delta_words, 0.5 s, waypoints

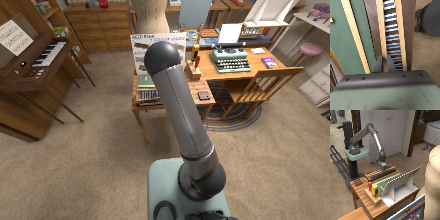R -12 613 610, -1 100 7, 3 7 -100, 12. Camera 1453, 0 82 57, 100 0 0

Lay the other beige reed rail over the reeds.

R down 4 tipaway 0 close 12
